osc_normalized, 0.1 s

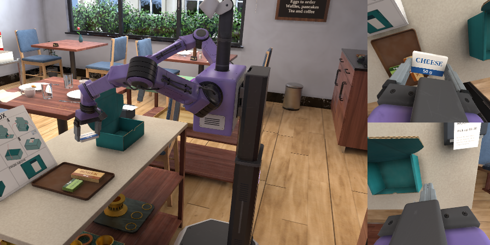R 533 -179 184, 20 8 -98, 4 -100 -7, 0. L 557 308 155, 17 -8 -98, -47 -88 -1, 84. Base. Camera -204 1408 722, 27 -89 -36, -95 -30 3

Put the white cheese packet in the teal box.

[0.000, 0.000, 0.000, 0.000, 0.000, 0.000, 0.89, -0.034, -0.163, -0.002, -0.002, 0.001, 0.133, -0.69, 0.000, 0.000, 0.000]
